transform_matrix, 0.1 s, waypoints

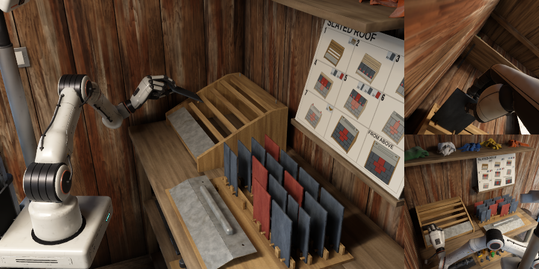R 334 760 212, 90 40 -19, 18 7 98, 0, tips 21 57 176, 33 79 178, 8 79 178, -15 61 80, -31 60 73. Base. Camera 647 -1070 928, -9 88 -46, 100 8 -4
matrix: -0.406 0.184 0.895 0.334 0.914 0.065 0.401 0.760 0.015 0.981 -0.194 0.212; gripper: 0.000; thumb: 0.021 0.057 0.176; index: 0.033 0.079 0.178; middle: 0.008 0.079 0.178; ring: -0.015 0.061 0.080; little: -0.031 0.060 0.073
base: 0.000 0.000 0.000

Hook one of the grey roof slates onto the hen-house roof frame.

matrix: -0.412 0.184 0.892 0.343 0.911 0.070 0.406 0.760 0.012 0.981 -0.196 0.186; thumb: 0.024 0.081 0.166; index: 0.030 0.065 0.172; middle: 0.008 0.065 0.171; ring: -0.015 0.062 0.079; little: -0.030 0.059 0.073
